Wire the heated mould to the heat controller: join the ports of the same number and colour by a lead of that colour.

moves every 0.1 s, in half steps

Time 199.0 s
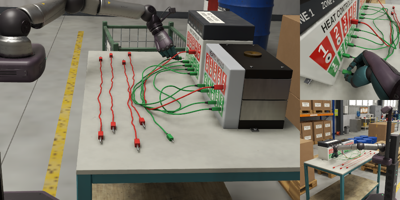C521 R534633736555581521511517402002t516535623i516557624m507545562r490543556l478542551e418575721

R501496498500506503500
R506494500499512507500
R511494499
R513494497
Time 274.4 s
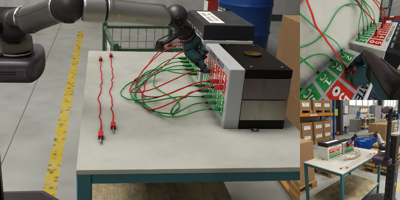C521 R552614628569570481492534594001t518536624i516559626m507545563r490543556l478542551e438557586

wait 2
Rt501518493i503480492
Rt501500500i500499500
Rt500498500i500502500
Rt500496500i500504500
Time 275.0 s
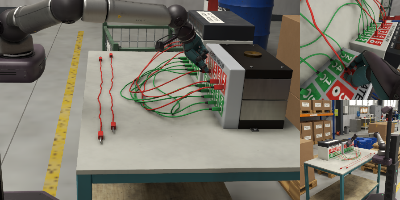C521 R552614628569570481492534594005t518533624i516561626m507545563r490543556l478542551e438558586

R502500501500500500500t499492500i500508499m500500502r500499502l500499501
Rt497491500i499508499m500500504r500496504l500498505
Rt498495500i499505499m500499504r500499505l500499504
Ri499501500m499498508r500499503l501498504
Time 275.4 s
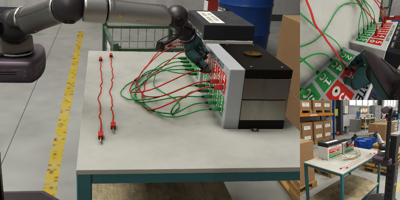C521 R552615628569570481492534594016t516526624i515568625m507544567r490541560l478540555e438558586

R497498500t499501500m499499507r500500506l501499504
Rl501499504
R489490501m500500502r500499505
R469476506i500499500m500501502r500500502
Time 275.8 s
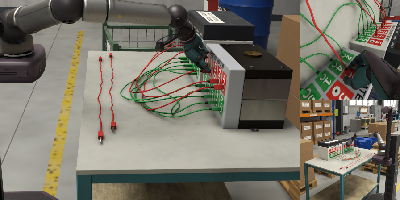C521 R552614628569570481492534594014t515526624i515568625m506543573r490540566l479539559e438557586

R447460508501504498500l500500501
R424448510501508498500
R408444507503516497500
R395444498504526495500
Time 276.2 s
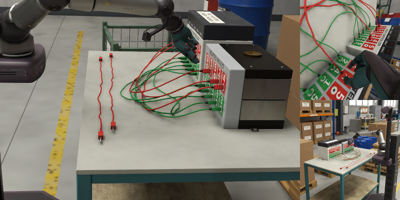C521 R540606629569569477498533594014t515526624i515568625m506544574r490540566l479539560e429548583

R392456483507536495500
R396476465508542494500
R406496447508544494500
R415510436509546492500
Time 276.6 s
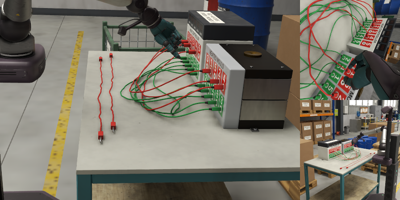C521 R523602623565567464521529593014t515526624i515568625m506544574r490540566l479539560e411531584

R421516429509546492500
R425520424509546492500
R426522423509546492500
R428524421509546492500
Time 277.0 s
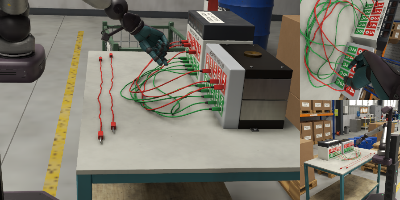C521 R511605609556567452547522586014t515526624i515568625m506544574r490540566l479539560e398518592

R429524422508546494500
R429524420508546494500
R431522421508546494500
R429522420508546491500
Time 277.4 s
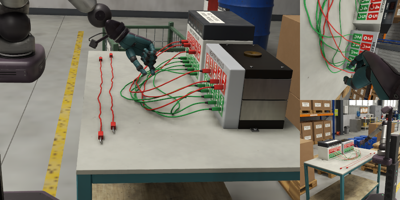C521 R499610596545568442568516571014t515526624i515568625m506544574r490540566l479539560e395508606

R429520420508546491500
R430520418508546491500
R430522418506546492500
R432526419508546494500
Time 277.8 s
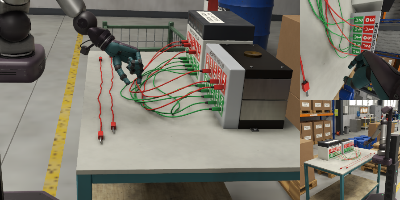C521 R487614582532569435585509552014t515526624i515568625m506544574r490540566l479539560e396505616

R435532425508548494500
R438540430508548494500
R451558443506546492500
R465576458506542492500
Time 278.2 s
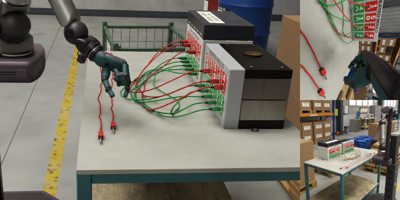C521 R478621571517571432596503528014t515526624i515568625m506544574r490540566l479539560e401506617

R479586475505536494500
R489582488504530495500
R494562495503520497500
R497534500501512498500
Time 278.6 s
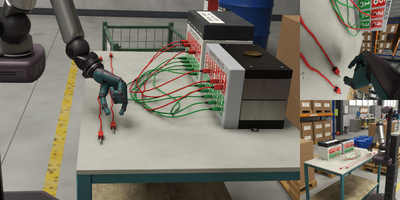C521 R476634568508573432599500512014t515526624i515568625m506544574r490540566l479539560e414512612

R497514500
hold
hold
hold
R497518503
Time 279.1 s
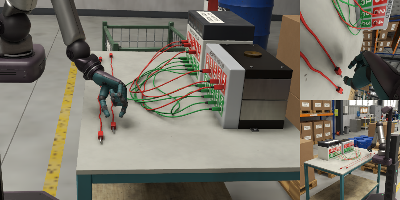C521 R476635568507573432599500510014t515526624i515568625m506544574r490540566l479539560e416513612

R496538505500502500500
R496550505e536534470
R497548503e533534470
R499532502e521524478
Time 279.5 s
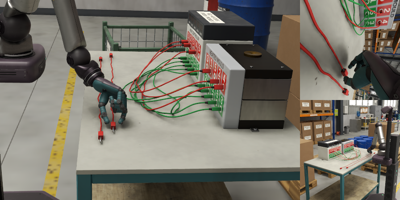C521 R475642569507573432600500510014t515526624i515568625m506544574r490540566l479539560e421518608

Re509512489
R499502502500500500500
hold
hold
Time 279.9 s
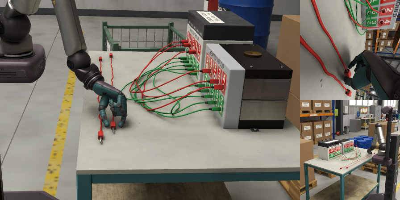C521 R475644569506573432600500509014t515526624i515568625m506544574r490540566l479539560e422519607

Rt500504500i500494500
hold
hold
Rt500503500i501493499
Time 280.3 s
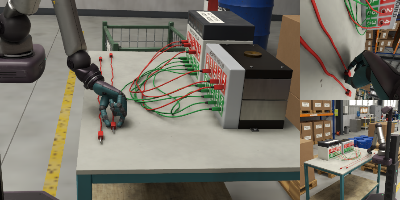C521 R475644569507573432600500510009t515530624i515563626m506544574r490540566l479539560e422519607

Rt500503501i501493500
Rt500503500
Rt500504500i501494500
Rt501505499i501493498
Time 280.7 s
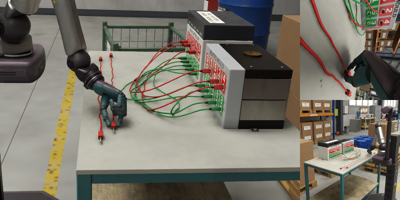C521 R475644569507573432600500510005t515532625i515559627m506544574r490540566l479539560e422519607

Rt502515495i503484494m500500497r500500498l500501498
Rt503523491i505476489r500500497l501500497
Rt503526490i505475488m500500497l501501497
Rt503526490i505474488m500500497r500500497l501501497
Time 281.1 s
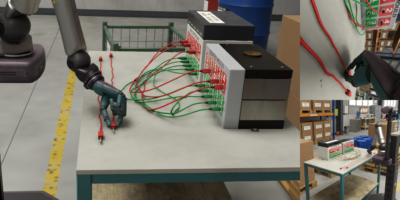C521 R475644569507573432600500510002t515534624i516557626m506544572r490540563l479539557e422519607

Rm500500497r500500497
Rm500500497l500500498
Rm500500497r500500497l500500498
hold
Rm500500497r500501497l500501498
R500488503500498500500
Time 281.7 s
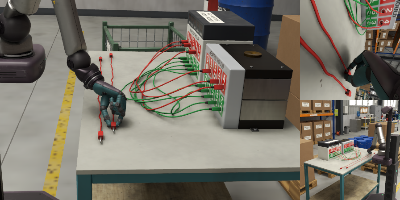C521 R475644569507573432600500510002t515534624i516557626m506544567r490541559l479540553e422519607

R502464507499496502500m500500497r500501498l500501498
R512440520497488503500t502523491i504478490m500500497
R523428541495474503500t501515495i502485494r499501498
R535428558494464508500t501512496i502488495m500501498l500501499
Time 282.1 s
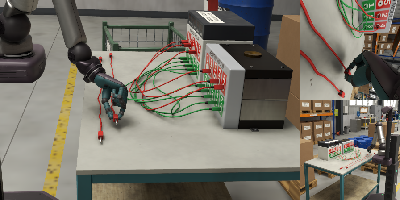C521 R477636572510572432599501516003t515534624i516558626m506545563r490542557l478541551e417514612

R538434566490458512500i502487496r499501499
R540438567489458517500r500501499
R540440565487458518500
R540442562488460521500
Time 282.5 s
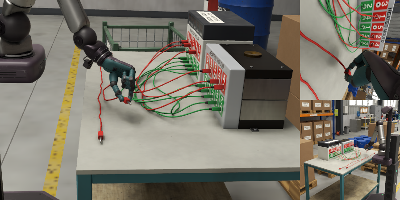C521 R485626583521569431592511538003t515533624i516558626m506545562r490543556l478542551e410507621

R538444561486460522500
R538446561486460522500
R537450562486460522500
R540452562486460522500
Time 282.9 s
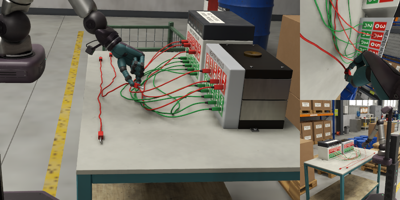C521 R491617593528567431578526557003t515533624i516558626m506545562r490543555l478542551e404504627

R540456565486460522500
R543460567489458519500t502513496i502485494
R545464571490458518500t503516495i503483493
R548468574493456515500t503519494i503481492
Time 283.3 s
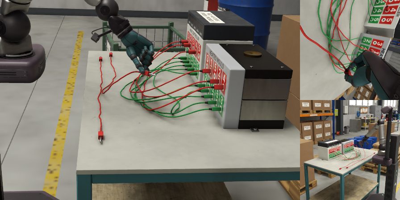C521 R498611603535565433562538569003t515533624i516558626m506545562r490543555l478542551e402503627

R549474578497454510500t503521492i504479491
R553482581501454508500t503524491i504477490e520516454
R554490582505452504500t504526489i505475488e528522448
R556498583507452501500t504526490e536530439
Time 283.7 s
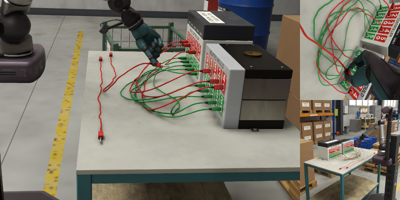C521 R508607618548567444536543583003t515534624i516557626m506545562r490543555l478542551e405506620

R556504583508452496500e541540430
R556508583509454495500
R560510581511454493500
R563514574511456493500
